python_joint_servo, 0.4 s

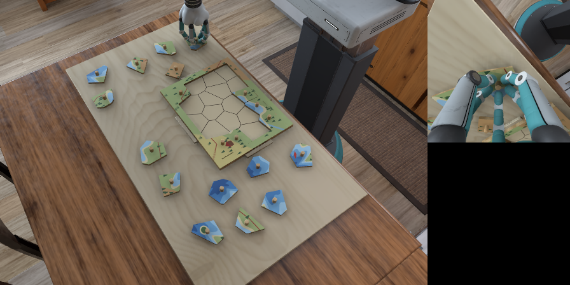R joints 38 38 121 0 21 -119, 400 -264 39, 0 0 -100, 17 99 0, 24, tips 0 -20 146, 19 -6 147, 12 16 146, -12 16 146, -19 -6 147. Torso joints 844. Base. Camera 893 624 907, -28 -45 -85, -83 55 -1
arm.servo_j([0.664, 0.667, 2.110, 0.008, 0.365, -2.074])
arm.gripper.move(0.024)
arm.move_thumb(0.000, -0.020, 0.146)
arm.move_index(0.019, -0.006, 0.147)
arm.move_middle(0.012, 0.016, 0.146)
arm.move_ring(-0.012, 0.016, 0.146)
arm.move_little(-0.019, -0.006, 0.147)
torso.move(0.844)
base.move(0.000, 0.000, 0.000)

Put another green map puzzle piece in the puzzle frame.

arm.servo_j([0.663, 0.671, 2.110, 0.008, 0.362, -2.072])
arm.gripper.move(0.016)
arm.move_thumb(0.000, -0.015, 0.146)
arm.move_index(0.014, -0.005, 0.147)
arm.move_middle(0.009, 0.013, 0.146)
arm.move_ring(-0.009, 0.013, 0.146)
arm.move_little(-0.014, -0.005, 0.146)
